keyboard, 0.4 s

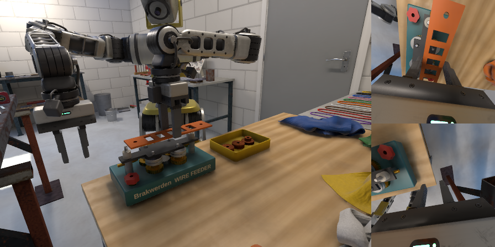R -269 216 439, 0 100 0, -84 0 -54, 33. L -46 182 492, 0 100 0, 55 0 -84, 52. Base. Camera 327, -1 32 95, 100 5 0

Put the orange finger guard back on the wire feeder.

L> a22 f4 w11 x10
